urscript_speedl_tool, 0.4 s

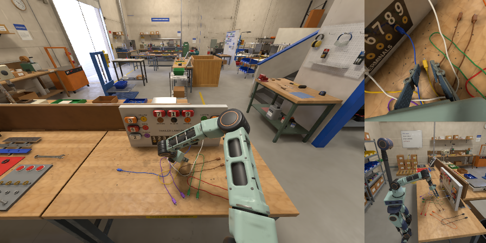R 13 686 557, 38 82 44, 77 -1 -64, 34. Base. Head 0 34. Camera 729, 0 56 83, 100 0 0

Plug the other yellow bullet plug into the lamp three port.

speedl(in_tool([-0.002, 0.000, 0.037, 0.00, 0.00, 0.00]), a=5)
rq_move(192)
set_base([0.000, 0.000, 0.000])
set_head([0.00, 0.00])
